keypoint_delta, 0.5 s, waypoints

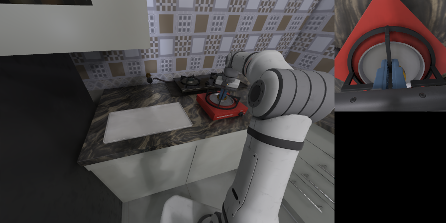R 332 364 580, 8 99 15, -86 0 51, 6. Camera 479, 0 64 77, 100 0 0

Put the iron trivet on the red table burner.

R500501501536500477464499520
